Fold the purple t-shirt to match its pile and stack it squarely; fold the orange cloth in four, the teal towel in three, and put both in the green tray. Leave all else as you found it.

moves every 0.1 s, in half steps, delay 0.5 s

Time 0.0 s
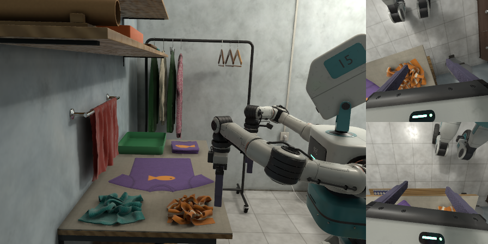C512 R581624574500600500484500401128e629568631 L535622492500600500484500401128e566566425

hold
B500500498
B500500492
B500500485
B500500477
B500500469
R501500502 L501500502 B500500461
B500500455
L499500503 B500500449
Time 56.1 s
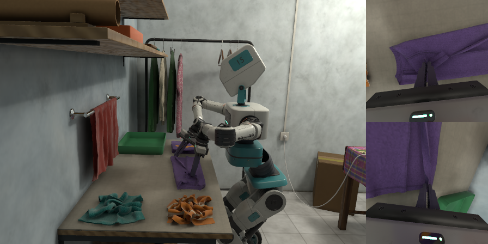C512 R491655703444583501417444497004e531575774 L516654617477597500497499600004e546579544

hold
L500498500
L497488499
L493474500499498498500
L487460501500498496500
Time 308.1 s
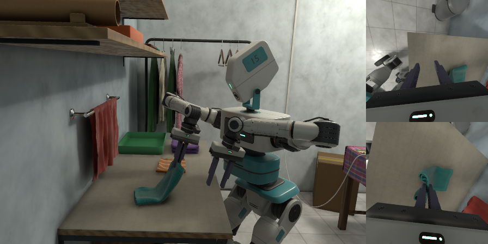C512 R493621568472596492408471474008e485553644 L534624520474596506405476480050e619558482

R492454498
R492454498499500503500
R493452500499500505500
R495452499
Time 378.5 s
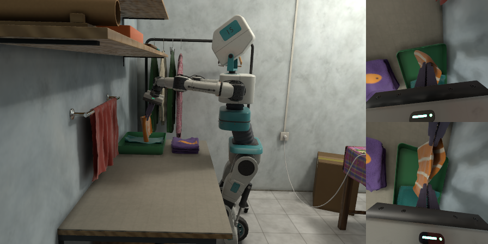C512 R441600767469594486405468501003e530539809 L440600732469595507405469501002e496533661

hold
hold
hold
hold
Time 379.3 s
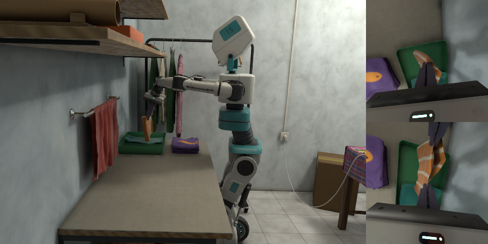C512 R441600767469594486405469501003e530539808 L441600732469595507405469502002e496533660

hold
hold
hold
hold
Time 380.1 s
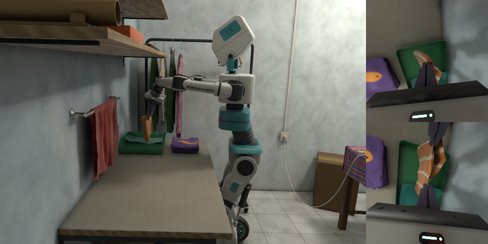C512 R441600767469594486405469501003e530539808 L441600732469595507405469502002e496533660

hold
R496500500 L496500500
R488500500501500502500 L488500500501500502500
R483500499499500503500 L483500499499500503500
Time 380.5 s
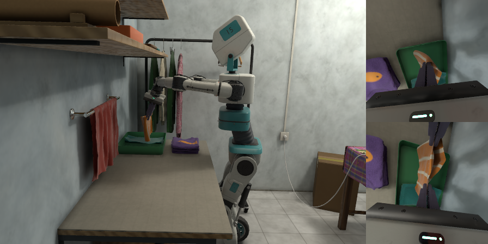C512 R441600767469594486405469501003e530539808 L441600732469595507405469502002e496533660

R478502499500500504500 L478500499500500504500
R474502499500500504500 L474502499500500504500
R472502500501500506500 L471504499499500505500
R467504499500500507500 L468504501500500507500
R465506500500500507500 L465504500500500507500
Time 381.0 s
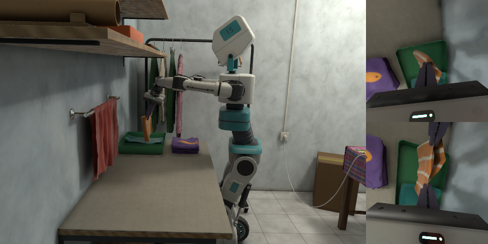C512 R439600767468594487405468501003e529539807 L439600732469595507405468502002e496533661

R462506499500502507500 L462506499500500507500
R461508500501500509500 L462510499501500509500
R462512499501500509500 L461512498502500511500
R464514498499500510500 L462514499502500511500
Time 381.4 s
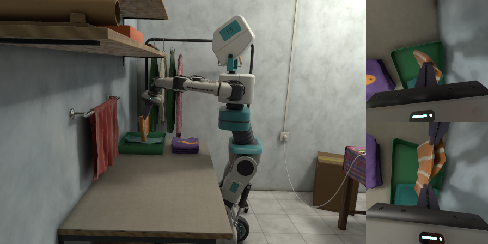C512 R434601767465593487406465500003e526540803 L433601732466594507406465502002e497534664

R467514499500500512500 L467514499501500509500
R471516501502500511500 L472514500499500510500
R475516501501500509500 L475516501499500510500
R479518501501500509500 L479518501501500509500
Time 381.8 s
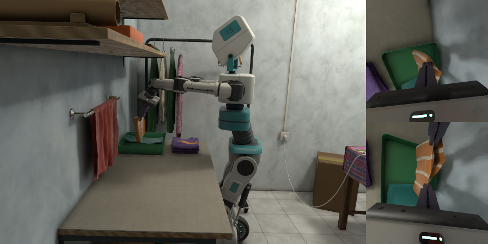C512 R425602767460591486408460500003e523542798 L425603731460592507408460501002e497537667

R484520500501500509500 L483518499501500509500
R486522499500500507500 L486522499
R488528500 L488528500500498504500
R491532501500502504500 L491532501500498504500
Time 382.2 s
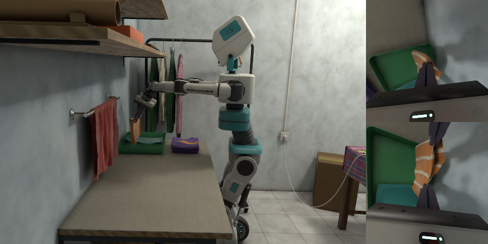C512 R419606766454588486411454500003e522545795 L418606731454589507411454501002e498540670

R493532500 L493534500500500504500
R497532499499500503500 L497530499
R504528500 L504528500
R513524502500500500500 L514526501
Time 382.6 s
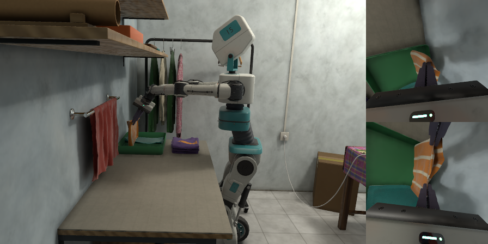C512 R415610766449585486414449500003e522549794 L415611731450586508414450501002e499543671

R520522502 L521522499
R525522499501500497500 L525520499499500498500
R528520500500500496500 L525520499500500496500
R526520501500500496500 L528520500500500496500
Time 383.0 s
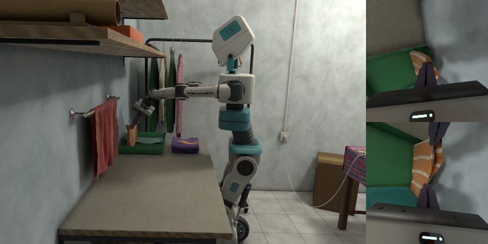C512 R414618766448584486415447501003e522552793 L414618731448585508415448501002e499547672

R528520500499500494500 L528518500500500496500
R529518499500500493500 L528518500500500493500
R529516501501500495500 L528518500500500493500
R526518501500500496500 L528518500499500494500
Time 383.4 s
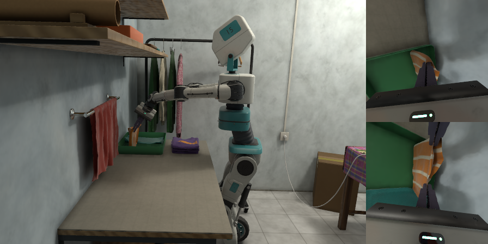C512 R418622766449585487414448501003e524554798 L418622731448585507414448501002e498548668

R526520501499500494500 L528520500499500494500
R526520501500500493500 L525522499500500493500
R525522499500500493500 L524522497500500493500
R523522500500500493500 L522520498500500493500
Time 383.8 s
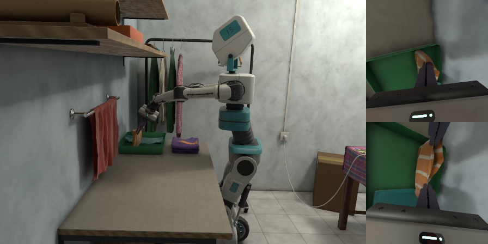C512 R425626766452587487412452501003e527555801 L424627731452587508412452501002e497549666

R523522500500500493500 L524522502500500493500
R523524500500500493500 L524524502499500494500
R522524501500500493500 L523524500499500494500
R522522501499500494500 L523522500500500493500
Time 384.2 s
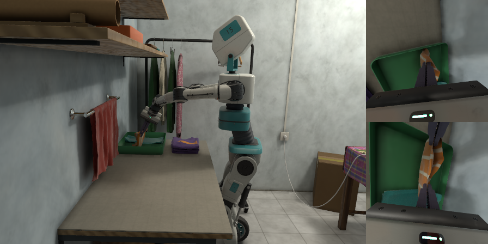C512 R430631766456589487410456501003e528556803 L430631731456590507410456501002e497550664

R523522500499500494500 L522520498500500493500
R523522500500500493500 L523520500500500493500
R523520500502500492500 L523522500500500493500
R522520498499500491500 L521522499500500493500
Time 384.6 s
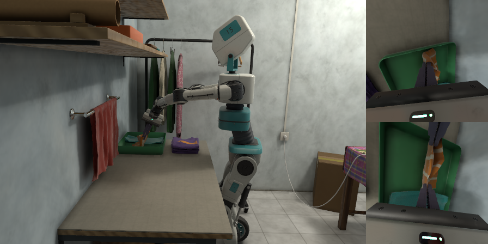C512 R435635766460591487408460501003e529557804 L434635731460591507408460501002e497552664

R521520499499500491500 L521520499499500491500
R522520501500500493500 L521520499499500491500
R522520501500500493500 L523520500499500491500
R522520501499500491500 L523520500500500493500
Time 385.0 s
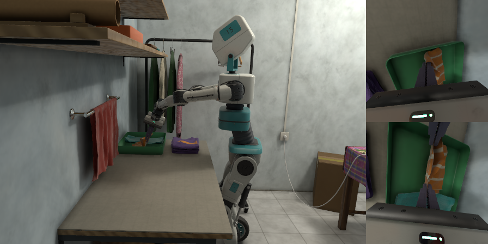C512 R440641766465593487406465501003e530559805 L440641731466594507406465501002e498554663

R521520499499500491500 L521518499500500493500
R521518499500500493500 L521518499499500491500
R519516500502500492500 L519518500499500491500
R517516501500500493500 L517516501500500493500
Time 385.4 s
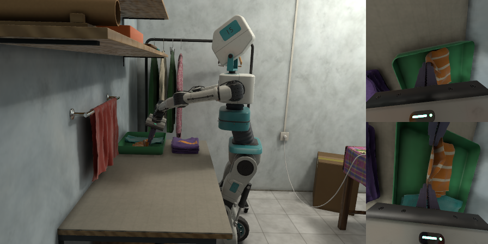C512 R444644766470595486405470501003e530560805 L444645731471595507404470501002e498556664

R516514500500500493500 L513512499501500495500
R514512501500500493500 L513512499500500496500
R512510500 L513510499500500496500
R512510500500500496500 L512510500500500496500
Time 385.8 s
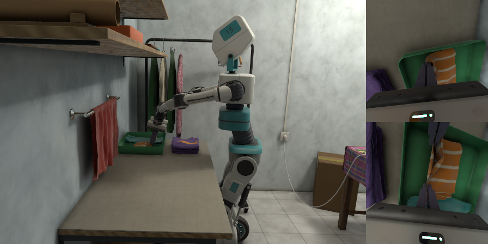C512 R449649766476596486403476501003e531562805 L449649731477597507403477501002e499559664

R510508501 L509508499500500496500
R507506500501500497500 L507506500
R505504501501500497500 L504504500501500497500
L504502500
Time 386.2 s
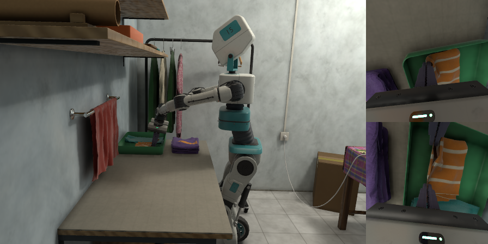C512 R453652766481597486402481501003e531563804 L452652731481598507402481501002e499561664

R502502499 L502500499499500498500
hold
L500500500
hold
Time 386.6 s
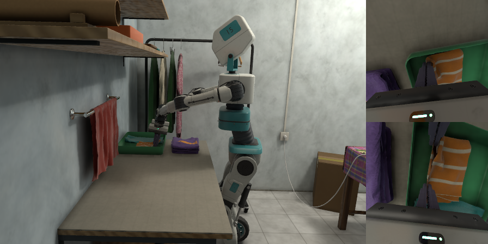C512 R455654766483598486401483501003e531563804 L454654731483598507401483501002e500562664

hold
hold
hold
hold
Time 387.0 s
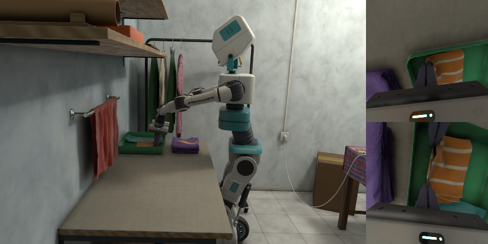C512 R455654766484598486401484501003e531563804 L455654731485599507401484501002e500562665

L501500497
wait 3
R498496501 L497498499
R494492501501500502500 L496494500499500503500
R491488501500500504500 L491488501500500504500
R491484501500500504500 L488484500501500506500
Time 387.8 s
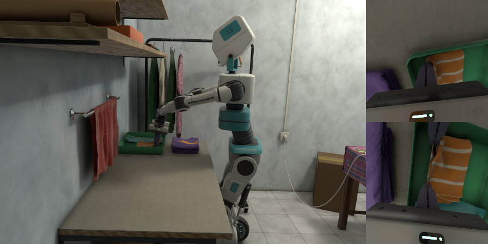C512 R455654766484598486401484501003e531563804 L455654731484599507401484501002e499562664

R487480501499500505500 L487480501500500507500
R484478500500500507500 L484478500500500507500
R482474501501500509500 L482474501501500509500
R479472501501500509500 L478472499499500510500
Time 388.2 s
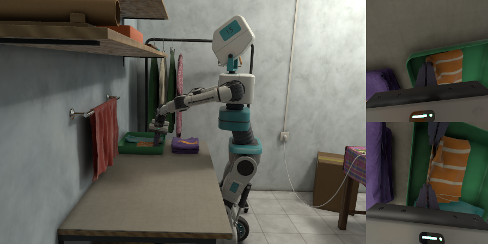C512 R454652766482598487402482501003e531563804 L454653731483598507402483501002e499561664

R477470500499500510500 L477472500499500510500
R475472501500500512500 L475470501499500510500
R475472501500500512500 L475470501500500512500
R475472501499500510500 L477472500500500512500
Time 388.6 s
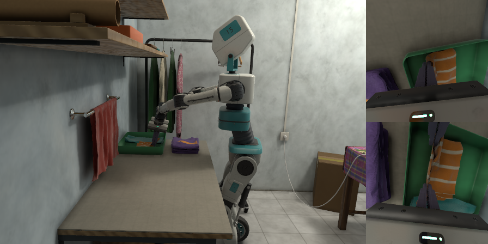C512 R451648766477596486403477501003e531561806 L450648731477597508403477501002e498558662

R474470499499500510500 L474472499501500509500e496478500
R474472499502502511500 L472472500501500509500
R472472500502502511500 L472470500500500512500
R471470501500500512500 L472470500500500512500
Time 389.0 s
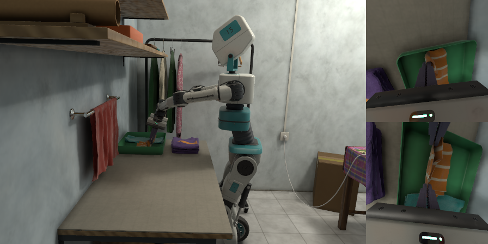C512 R446642766471595486404470501003e531559807 L446642731470595507405470501002e497555662

R471470501500498512500 L469470500500500512500
R471472501500500512500 L469472500499500510500
R469472500499500510500 L469472500499500510500
R468472501500500512500 L468472501500500512500
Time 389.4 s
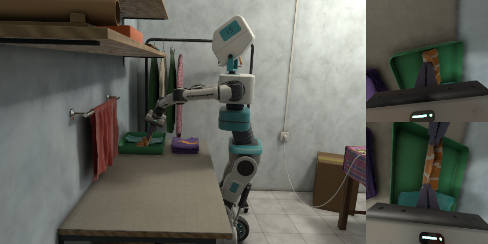C512 R440635766463592487407462501003e531557807 L439635731462592507408462501002e496550662

R468472501502500511500 L468472501500500512500
R468474501502500511500 L468474501500500512500
R468476501500500512500 L469478500500500512500
R469478500500500512500 L469480500501500509500
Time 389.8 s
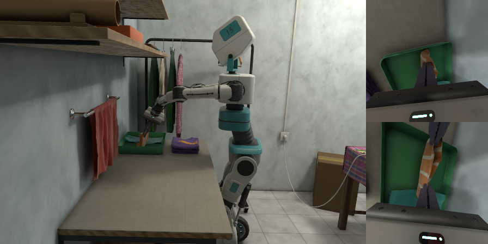C512 R434630767456589486410456501003e531555807 L434630731456590507410456501002e496548662

R469480500499500510500 L469480500501500509500
R469482500501500509500 L469480500499500510500
R471484501501502509500 L469482500499500510500
R469482502502502511500 L471482501501500509500
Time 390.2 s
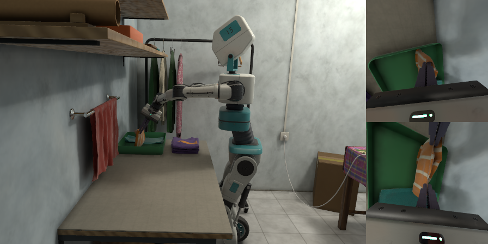C512 R426623767448585486415448500003e529554805 L426623731448585507415448501002e496546663

R469482500499500510500 L469482500502500511500
R469484500499500510500 L469484500500500512500
R471486501501500509500 L469486500499500510500
R471488501501500509500 L469488500501500509500
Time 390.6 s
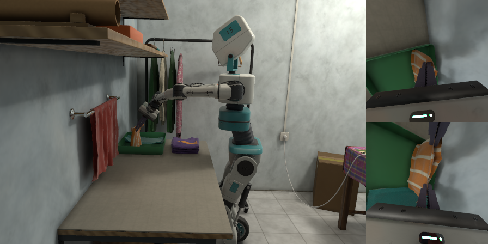C512 R420619767443581487418442501003e527554803 L419619731442581507418442501002e497545665

R472488500501500509500 L472488500501500509500
R475490501501500509500 L477490500500500507500
R479492501500500507500 L479492501500500507500
R482494501500500504500 L482494501
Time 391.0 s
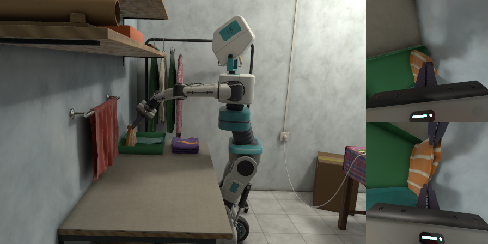C512 R413616767437577487422437501003e526554800 L413616731437577507423436501002e497545667

R486496499500500504500 L487496501500500504500
R490496499 L490498499
hold
R498500501
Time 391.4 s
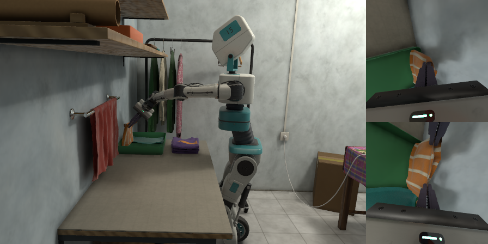C512 R407613767433573486426433501003e524554797 L407613731432573508426432501002e498546669

hold
hold
hold
L500498500
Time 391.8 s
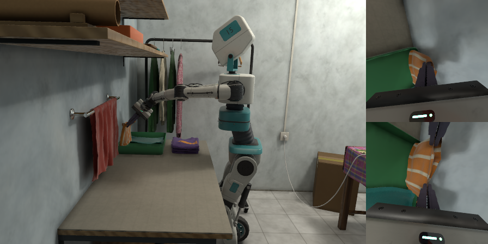C512 R405613767432572486427431501003e523554795 L405613731431572508428431501002e499547670

hold
hold
hold
hold
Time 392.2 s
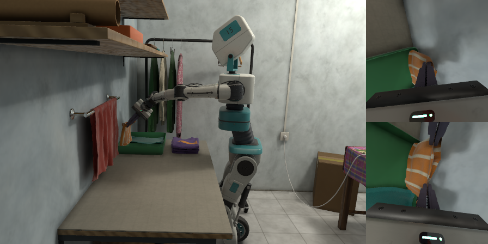C512 R405613767432572486427431501003e523554795 L405613731431572508428431501002e499547670

hold
hold
hold
hold
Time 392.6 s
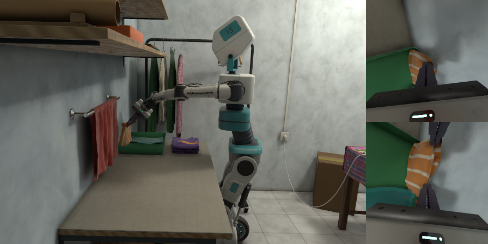C512 R405613767432572486427431500003e523554795 L405613731431572508428431501002e499547670

hold
hold
R500498500
hold
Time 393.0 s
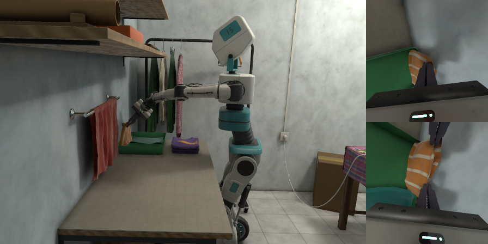C512 R405613767432572486427431500003e523554795 L405613732431572508428431501002e499547670

Re500498504 Le500500500
hold
Re501510506 L500498500e498508497
R500496500e501514506 Le496512493
Re501518506 Le496514493
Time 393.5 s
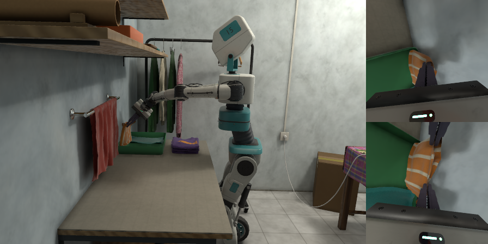C512 R405613767432572487427431501003e523554795 L405613732431572508428431501002e499547670

Re501516506 Le497514495
Re500520504 L500498500e497518495
Re500518504 Le498516497
Re500518504 Le500516496
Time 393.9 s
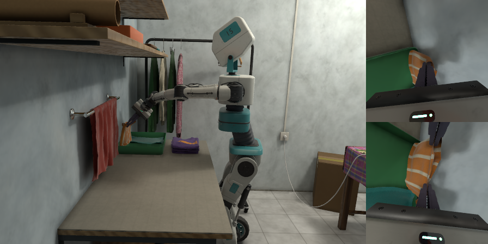C512 R405613767432572487427431500003e523556796 L405613732431572508428431501002e498548669

Re500522504 Le500520496
Re499524503 Le501522497
Re499524503 Le502522499
Re500522500 Le502522499
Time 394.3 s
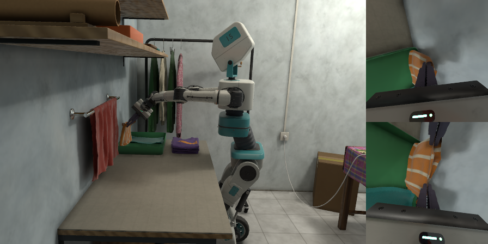C512 R405613767432572487427431501003e523560797 L405613732431572508428431501002e498552668

Re500520500 Le502520499
Re500518500 L500500500e502516499
R500500500e500514500 Le501514502
R500502500e500512500 Le501514502
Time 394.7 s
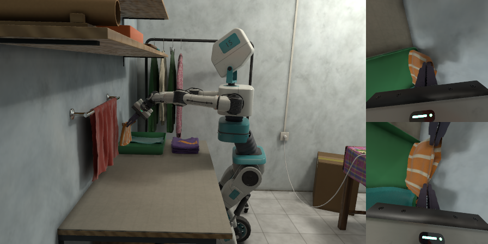C512 R405613767432572487427431500003e523565798 L405613732431572508428431501002e498556667

Re499512498 L500502500
hold
hold
hold
